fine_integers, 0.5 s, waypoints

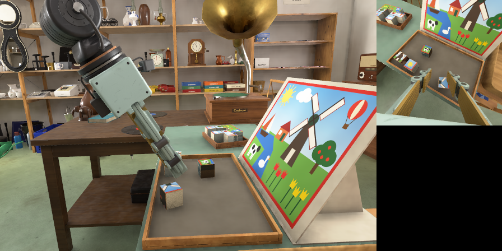R 730 -104 100, 46 20 -87, 38 -93 -1, 54. Camera 760 -625 307, 2 97 -24, 100 -3 -3
73016,-10406,9990,-28772,-5570,-7681,5398

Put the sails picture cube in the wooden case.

72278,-13033,9273,-28947,-5916,-7239,5398
